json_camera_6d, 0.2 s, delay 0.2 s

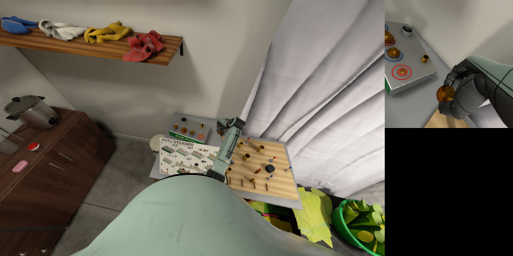R 214 22 985, -1 60 80, -11 -80 60, 42, tips 20 25 148, 31 85 150, 8 86 149, -13 51 67. Base. Camera 1767, 2 -60 -80
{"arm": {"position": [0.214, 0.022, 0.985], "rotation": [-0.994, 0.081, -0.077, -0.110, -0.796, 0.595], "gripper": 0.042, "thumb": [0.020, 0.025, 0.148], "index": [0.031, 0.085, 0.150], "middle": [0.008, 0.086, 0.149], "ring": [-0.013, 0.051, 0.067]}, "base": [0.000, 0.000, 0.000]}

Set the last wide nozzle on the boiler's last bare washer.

{"arm": {"position": [0.122, 0.036, 1.027], "rotation": [-0.940, 0.260, -0.221, -0.341, -0.757, 0.558], "gripper": 0.027, "thumb": [0.022, 0.043, 0.144], "index": [0.029, 0.075, 0.148], "middle": [0.008, 0.078, 0.147], "ring": [-0.013, 0.051, 0.067]}, "base": [0.000, 0.000, 0.000]}
